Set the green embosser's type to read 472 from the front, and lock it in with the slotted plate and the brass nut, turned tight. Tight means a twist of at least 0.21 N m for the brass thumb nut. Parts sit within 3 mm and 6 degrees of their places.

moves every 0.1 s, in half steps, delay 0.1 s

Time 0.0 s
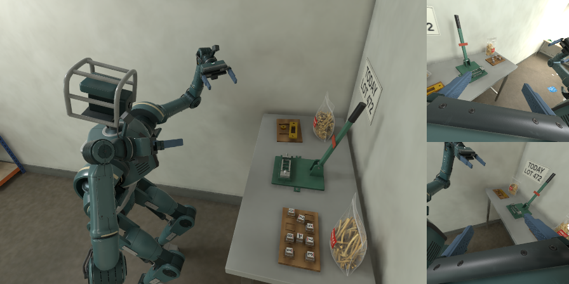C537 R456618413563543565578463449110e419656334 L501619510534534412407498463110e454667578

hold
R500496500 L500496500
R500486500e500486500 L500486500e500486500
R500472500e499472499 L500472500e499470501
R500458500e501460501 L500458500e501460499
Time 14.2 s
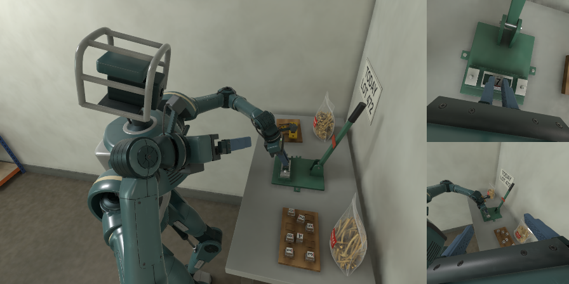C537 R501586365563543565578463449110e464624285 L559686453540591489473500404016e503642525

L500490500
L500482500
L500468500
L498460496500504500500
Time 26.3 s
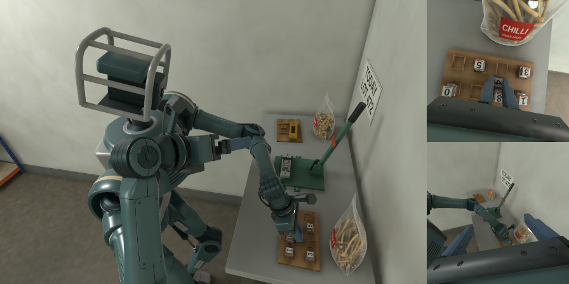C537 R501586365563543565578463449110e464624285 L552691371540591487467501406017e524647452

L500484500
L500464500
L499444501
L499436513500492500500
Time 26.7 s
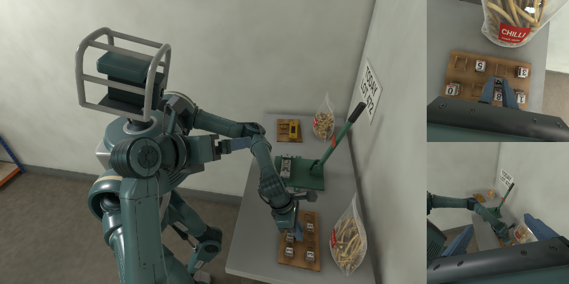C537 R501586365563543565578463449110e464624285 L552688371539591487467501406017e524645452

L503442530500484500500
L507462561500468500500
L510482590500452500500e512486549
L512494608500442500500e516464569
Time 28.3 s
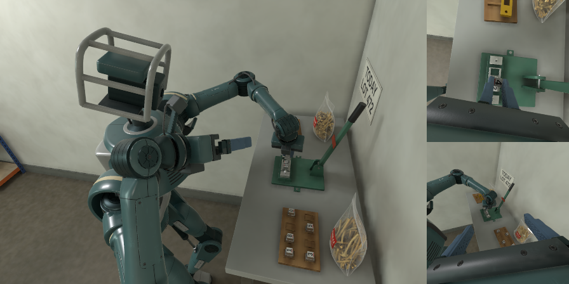C537 R501586365563543565578463449110e464624285 L560674454514591539594501465017e522614501

L502522513
L501520501
L501512499
L501506499500500497500
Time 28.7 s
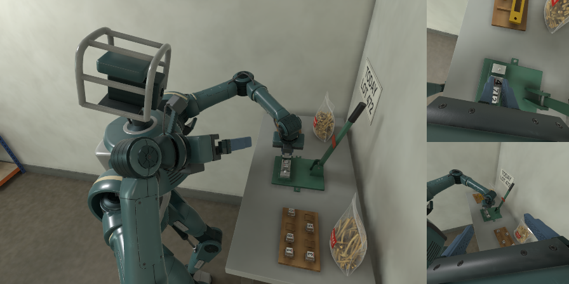C537 R501586365563543565578463449110e464624285 L560678458510591540596502472017e521616503

hold
L499500499500500500500
hold
L500498500
hold
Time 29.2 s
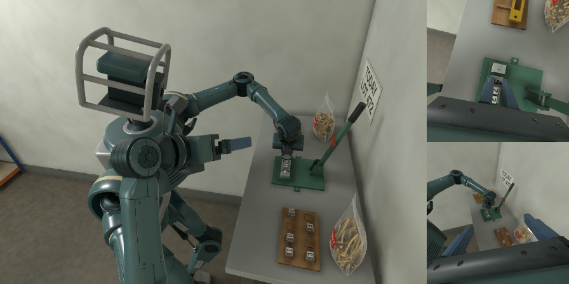C537 R501586365563543565578463449110e464624285 L560679458511591540596501473017e521616503

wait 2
L500500500
L497502500
L497508500501500501500
L500512500
L500516500
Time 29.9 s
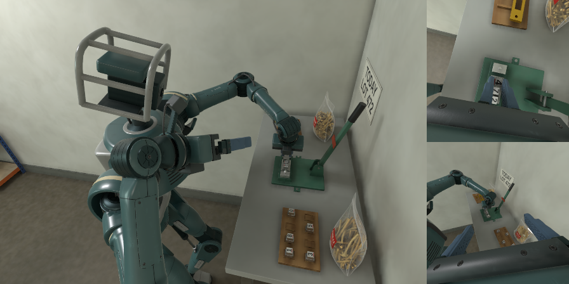C537 R501585365563543565578463449110e464624285 L560680458510591541596502473017e521617503

L499516499
L500516500
L501518499
L501516499
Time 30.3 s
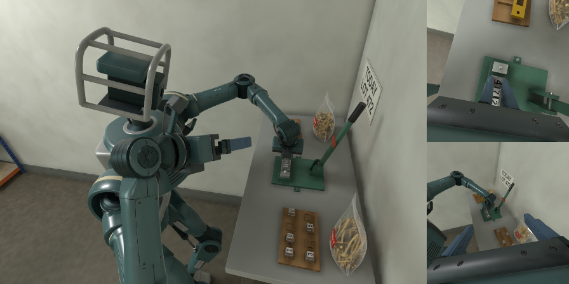C537 R501586365563543565578463449110e464624285 L560683458510591541596502473017e522618502

L500514500
L500510500
L500506500
hold
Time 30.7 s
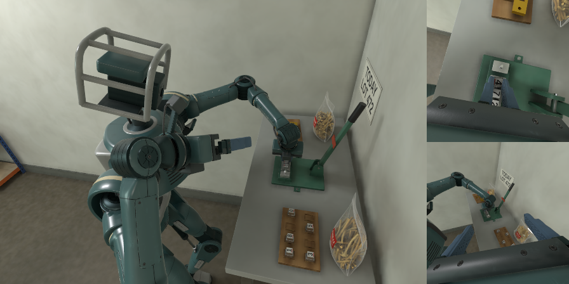C537 R501585365563543565578463449110e464624285 L560686458510591541596502473017e522620502

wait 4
L500502500499500501510
L500500500499500501504
L500492500
L500482500
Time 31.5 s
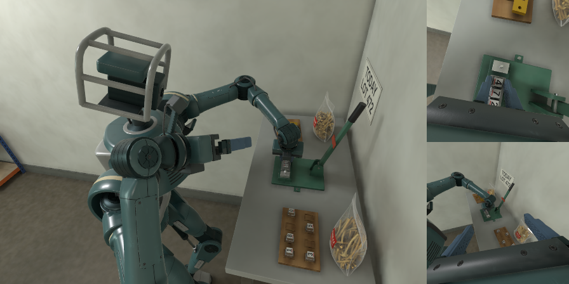C537 R501586365563543565578463449110e464624285 L560686458509591541596502473022e522620502

L499468501
L502458504
L506466517
L513482536500500500532
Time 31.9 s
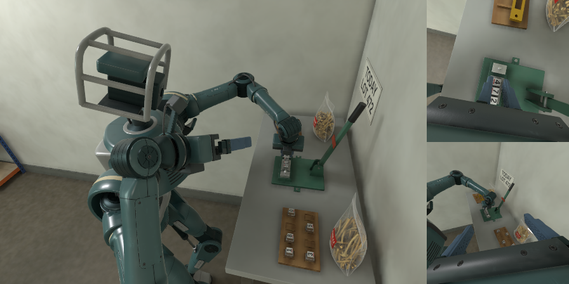C537 R501585365563543565578463449110e464624285 L560679459510591540596502472021e522617503

L524494565
L534498590501498499500
L539500606
L542500611499498499500
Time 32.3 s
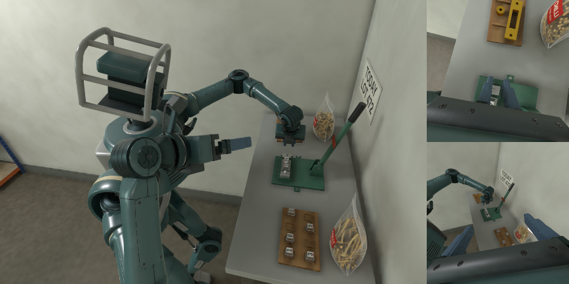C537 R501585365563543565578463449110e464624285 L566677475510591541596502473022e517617511

L543500613e465496544
L543500613501498499500
L543498610501498499500
L543500610
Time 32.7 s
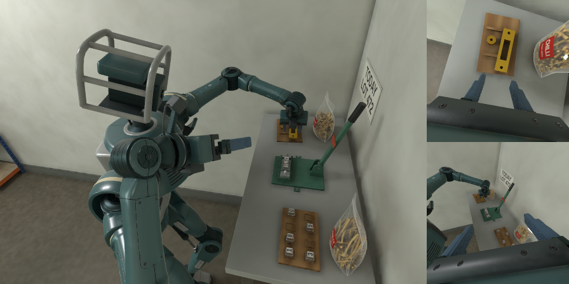C537 R501586365563543565578463449110e465624286 L574677497510591541597501474053e510617521

L537502602
L531504582501498499500
L521514551
L511524526
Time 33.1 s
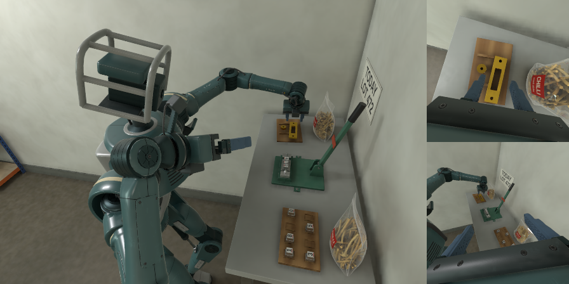C537 R501585365563543565578463449110e465624286 L583678521510591541597500476053e507619524

L505528510
L501524501
L500516497
hold
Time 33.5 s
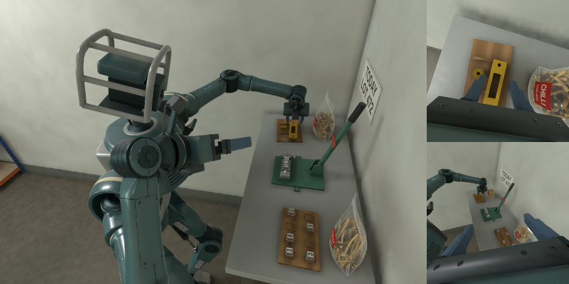C537 R501586365563543565578463449110e465624286 L583684523510591541597500476053e507621524

hold
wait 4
L498502496500502500491
L495504493
L495512493499502501500
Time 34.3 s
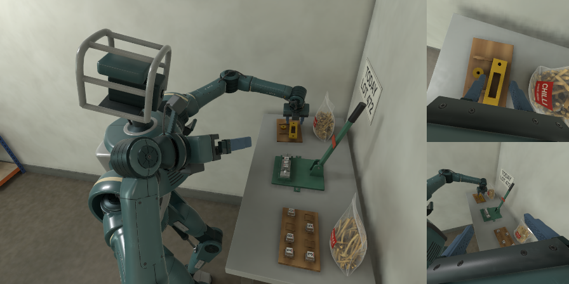C537 R501586365563543565578463449110e465624286 L583684523510591541597500475053e507621524

L497520492499502501500
L498526493
L498528496
L500526500
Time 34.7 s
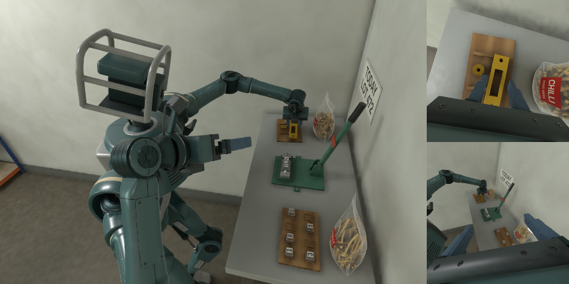C537 R501586365563543565578463449110e465624286 L582688521510591540597501474044e507623524

L500522500
L500514500
L501506501499500499460
L500502500500500500460
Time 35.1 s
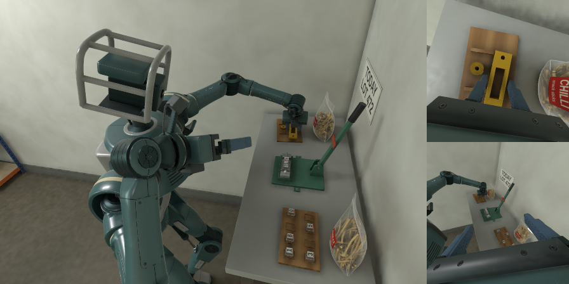C537 R501586365563543565578463449110e465624286 L582693521510591540597501474044e508624523

L500500500500500500460
L500500500500500500490
L500500500500500500490
L500494500500500500490e500492500
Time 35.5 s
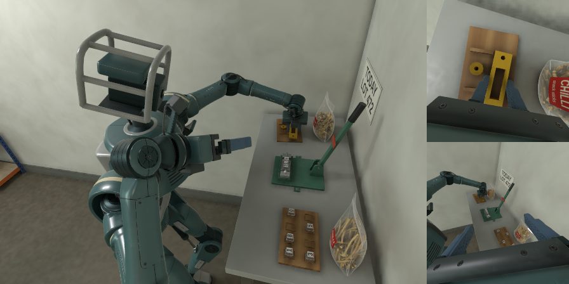C537 R501586365563543565578463449110e465624286 L582693521511591540597500474037e508624523

L500484500e500486500
L500462500500502500500
L497444497500504500500
L494440486500518500500
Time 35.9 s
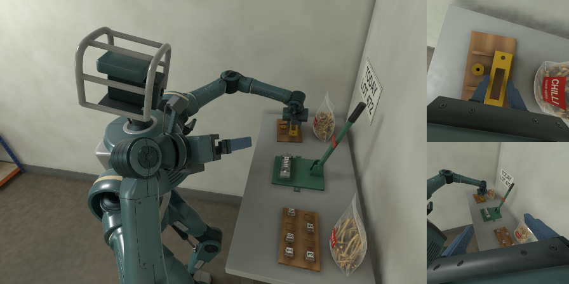C537 R501586365563543565578463449110e464624285 L582687521511591540596500473037e507622524

L490446472500536500500
L484466455500560500500
L476484440500580500500
L474496433500588500500
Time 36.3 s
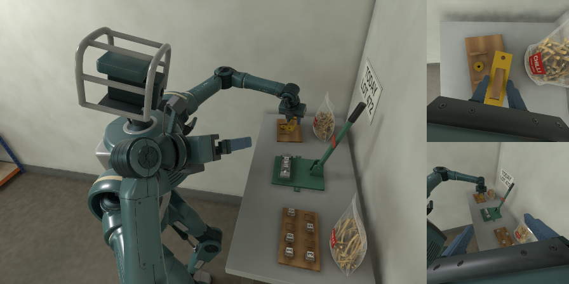C537 R501586365563543565578463449110e464624285 L580678515522591535585500447037e502619529

L474500428500594500500
L474502428500594500500
L474500428500594500500e470502518
L474500428500596500500e478500512
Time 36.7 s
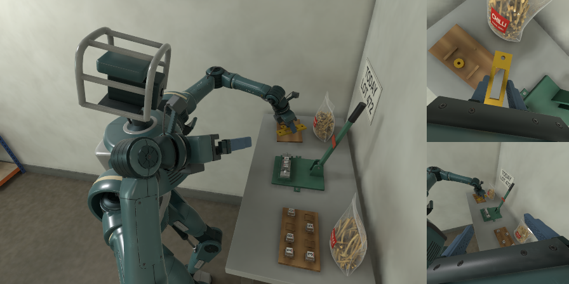C537 R501586365563543565578463449110e464624285 L575677499540591513530500405037e492620536

L474500428500596500500e483500509
L473502429501596501500
L473500429501596501500
L474500428499596501500
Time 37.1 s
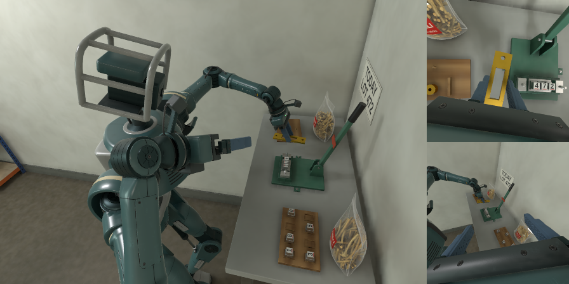C537 R501585365563543565578463449110e464624285 L568677481536591480451500413037e489620538

L475500429499596501500
L475500429500596500500
L473500429500594500500
L474500433500590500500e552494458
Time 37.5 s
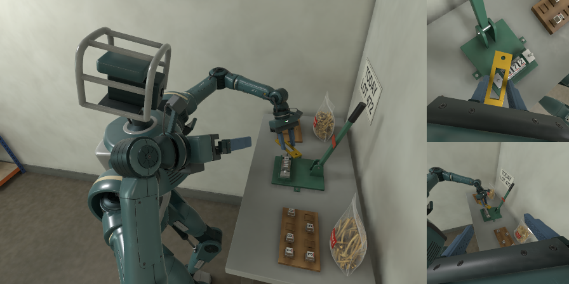C537 R501586365563543565578463449110e464624285 L563677465512591460405499468037e495621534

L477498439499584501500
L485498454499564501500
L489502471500540500500
L494508486499518499500
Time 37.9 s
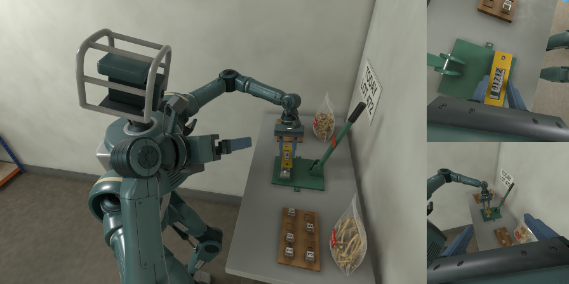C537 R501586364563543565578463449110e464624286 L559677453488590459403498523037e507620524

L498512496499506499500
L500510500
hold
L501502501
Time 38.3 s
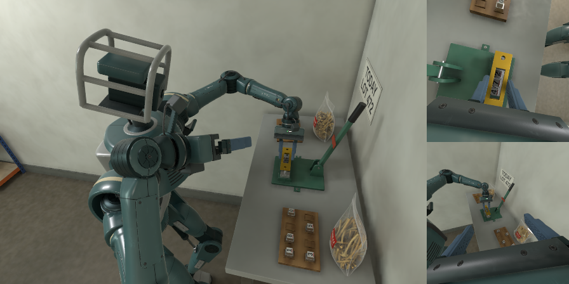C537 R501586365563543565578463449110e464624286 L558679452487590459404498528037e508621523

hold
L500500500
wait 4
L500502500
L500506500499500499500
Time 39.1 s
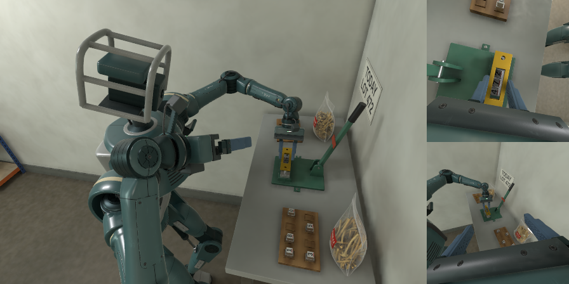C537 R501586365563543565578463449110e464624286 L558680452487590459404499528037e508622523

L500512500
L501516501
L500518500
L500516500
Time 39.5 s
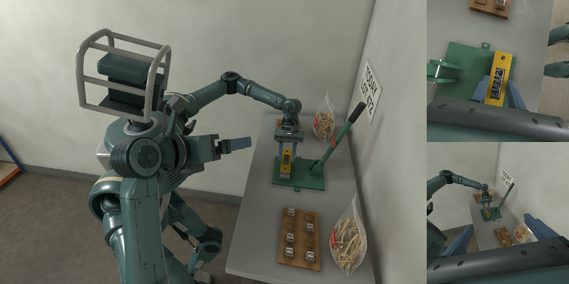C537 R501586365563543565578463449110e464624286 L558683452487590459404499528037e508623523

L500516500
L501512499
L501510499500498500500
L500506500
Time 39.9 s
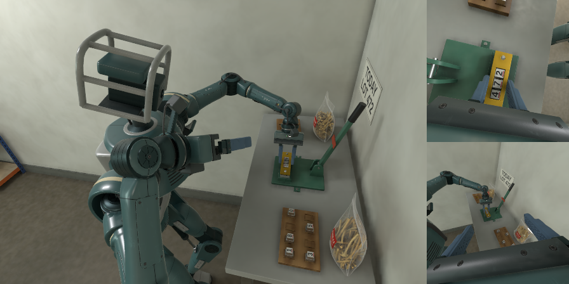C537 R501586365563543565578463449110e464624286 L558686452487590458404499527037e508624522

hold
hold
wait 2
L500500500499500501510
L499498501499500501508
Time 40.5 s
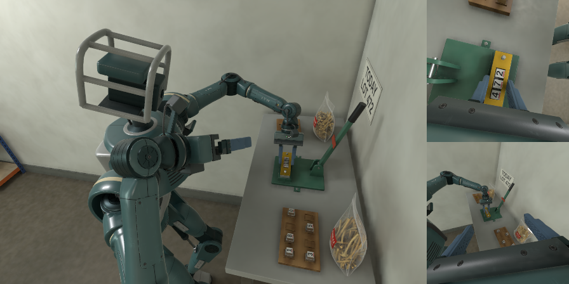C537 R501586365563543565578463449110e464624286 L558686452488590459404499527037e508624522

L500490500
L500482500
L500470500
L500464506501498499500
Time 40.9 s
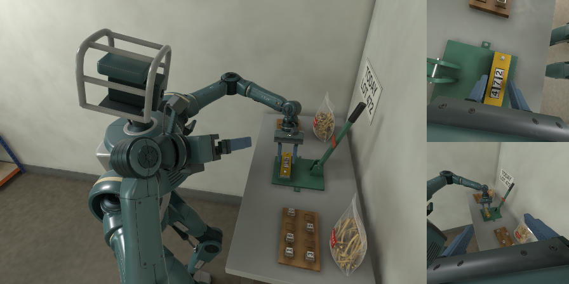C537 R501586365563543565578463449110e464624286 L558683452487590458404499527045e508624523

L504474525504488498500
L508490548507474498500
L514498577513460498500e463486534
L520500602517446499500
